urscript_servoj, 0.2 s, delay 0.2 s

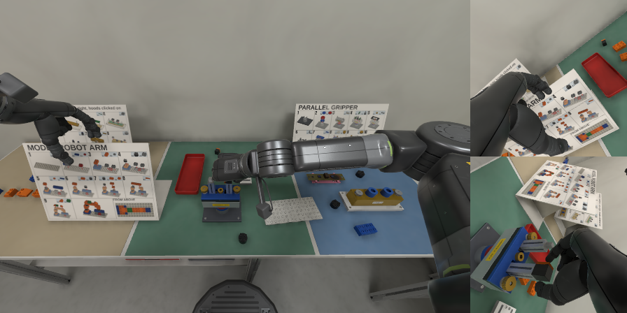R joints 90 32 -96 124 52 -51 8, 396 24 1053, 51 -1 -86, 3 100 0, 20, tips 15 22 124, 15 72 126, 6 43 72, -10 41 63, -22 40 57. L joints 69 82 -34 124 84 -92 38, 366 360 1215, 0 0 -100, -100 0 0, 76, tips 15 -1 124, 24 -92 125, 6 -92 125, -10 -40 66, -22 -39 59. Torso joints 377. Base. Head 0 45. Camera 73 2 1471, 71 0 -71, 0 -100 0
servoj([1.5677, 0.5648, -1.6696, 2.1709, 0.8995, -0.8919, 0.1337]) # right
rq_move(201) # right
set_thumb([0.015, 0.022, 0.124]) # right
set_index([0.015, 0.072, 0.126]) # right
set_middle([0.006, 0.043, 0.072]) # right
set_ring([-0.010, 0.041, 0.063]) # right
set_little([-0.022, 0.040, 0.057]) # right
servoj([1.2041, 1.4381, -0.5932, 2.1728, 1.4625, -1.6073, 0.6709]) # left
rq_move(53) # left
set_thumb([0.015, -0.001, 0.124]) # left
set_index([0.024, -0.092, 0.125]) # left
set_middle([0.006, -0.092, 0.125]) # left
set_ring([-0.010, -0.040, 0.066]) # left
set_little([-0.022, -0.039, 0.059]) # left
set_torso([0.377])
set_base([0.000, 0.000, 0.0000])
set_head([0.0009, 0.7844])

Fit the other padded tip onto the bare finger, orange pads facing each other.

servoj([1.6253, 0.6305, -1.6675, 2.1698, 1.0035, -0.8545, 0.0548]) # right
rq_move(200) # right
set_thumb([0.015, 0.021, 0.125]) # right
set_middle([0.006, 0.043, 0.074]) # right
set_ring([-0.010, 0.041, 0.066]) # right
set_little([-0.021, 0.040, 0.059]) # right
servoj([1.1971, 1.4421, -0.5956, 2.1774, 1.4596, -1.5987, 0.6733]) # left
rq_move(52) # left
set_thumb([0.015, 0.000, 0.124]) # left
set_index([0.024, -0.093, 0.125]) # left
set_ring([-0.010, -0.040, 0.065]) # left
set_little([-0.021, -0.039, 0.059]) # left
set_torso([0.379])
set_base([0.000, 0.000, -0.0001])
set_head([-0.0004, 0.7844])
